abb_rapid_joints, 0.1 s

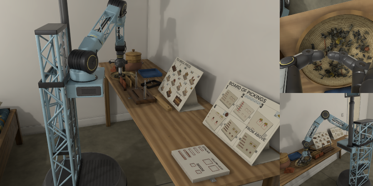R joints -57 51 19 95 -23 35 1, 292 691 802, -1 7 -100, 4 100 7, 7, tips 0 -18 157, 30 123 158, 0 13 159, -30 121 160. Torso joints 491. Base. Camera 249 -1472 1520, 9 92 -38, 100 -10 1
MoveAbsJ [-57.1,50.9,19.4,94.8,-23.4,34.6,0.6], vmax, fine, tool0;
g_MoveTo 6.9;
Set_thumb [0.0,-17.6,157.4];
Set_index [30.3,123.0,158.3];
Set_middle [0.0,12.6,158.9];
Set_ring [-30.3,121.2,160.1];
Set_torso [490.8];
Set_base [0.0,0.0,0.0];

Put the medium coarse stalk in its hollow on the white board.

MoveAbsJ [-57.3,51.6,19.1,94.7,-23.6,33.9,0.8], vmax, fine, tool0;
g_MoveTo 4.2;
Set_thumb [0.0,-16.2,157.0];
Set_index [30.3,120.2,160.7];
Set_middle [0.0,11.9,158.9];
Set_ring [-30.3,122.6,159.2];
